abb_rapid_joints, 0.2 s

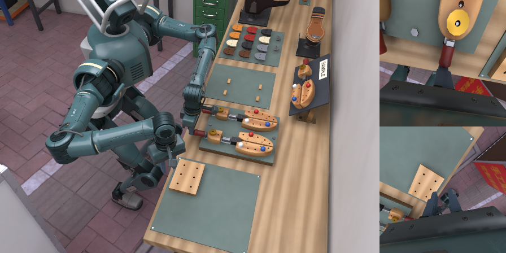R joints 121 78 -108 108 -80 99 -108, 390 -396 132, 0 0 -100, -67 -74 0, 26. L joints 97 -10 -100 77 101 -81 88, 382 -137 31, -3 0 -100, 4 -100 0, 0. Torso joints 258. Base. Camera 681 -991 1058, -23 63 -74, 94 33 -1
T_ROB_R: MoveAbsJ [120.7,77.5,-108.3,107.9,-80.2,99.1,-108.0], vmax, fine, tool0;
T_ROB_R: g_MoveTo 25.5;
T_ROB_L: MoveAbsJ [97.1,-9.8,-100.0,77.5,101.3,-80.9,87.9], vmax, fine, tool0;
T_ROB_L: g_MoveTo 0.0;
Set_torso [257.9];
Set_base [0.0,0.0,0.0];

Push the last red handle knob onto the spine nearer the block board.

T_ROB_R: MoveAbsJ [120.6,77.3,-108.4,107.6,-80.2,99.1,-108.0], vmax, fine, tool0;
T_ROB_L: MoveAbsJ [97.3,-9.4,-100.6,78.9,99.2,-80.0,90.1], vmax, fine, tool0;
Set_base [0.1,0.0,0.0];
